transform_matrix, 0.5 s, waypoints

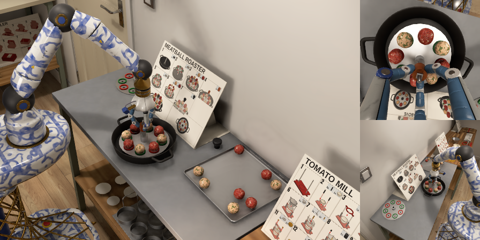R 456 -197 100, -3 0 -100, 30 95 -1, 23, tips 0 -20 144, 17 10 144, -16 9 144. Base. Camera -270 -1454 1235, 46 64 -61, 81 -58 0
matrix: -0.952 0.303 -0.033 0.456 0.303 0.953 -0.003 -0.197 0.030 -0.013 -0.999 0.100; gripper: 0.023; thumb: 0.000 -0.020 0.144; index: 0.017 0.010 0.144; middle: -0.016 0.009 0.144
base: 0.000 0.000 0.000

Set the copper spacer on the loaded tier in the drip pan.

matrix: -0.953 0.303 -0.030 0.457 0.303 0.953 -0.004 -0.196 0.027 -0.013 -1.000 0.070; gripper: 0.017; thumb: 0.000 -0.022 0.144; index: 0.017 0.010 0.145; middle: -0.017 0.009 0.144
